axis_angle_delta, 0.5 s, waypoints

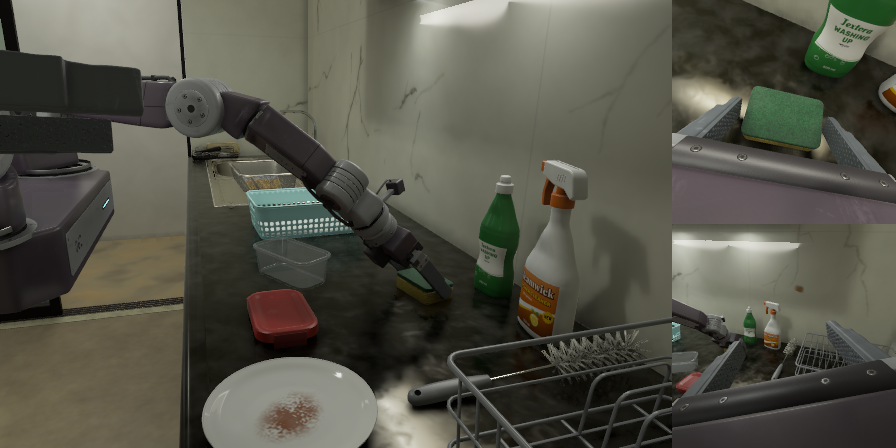R 248 -400 354, 96 27 -7, 28 -92 29, 110. L 696 0 29, 66 15 -73, 21 -98 0, 110. Camera 302 -736 377, 28 92 -29, 96 -28 2

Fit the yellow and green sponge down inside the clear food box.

right position: 0.0 0.0 0.0; rotation: -0.29 -0.96 0.05 0.2
left position: 0.6 0.1 -0.7; rotation: -0.29 -0.83 -0.48 0.3; gripper: 7.5
